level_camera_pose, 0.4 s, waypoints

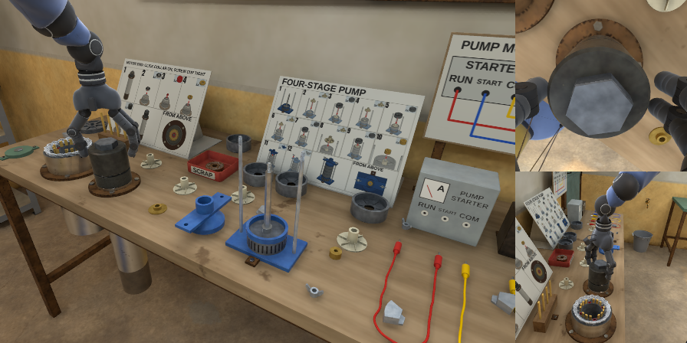R -402 374 809, 1 100 -1, 99 -1 16, 104, tips 0 -64 177, 15 63 178, -15 62 178. Camera 486, 1 48 88, 100 -2 0
R400594452501600499599499516104t500500500i500500500m500500500

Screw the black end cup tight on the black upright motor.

R399594452501600500599499514097t500506500i500495500m500496500
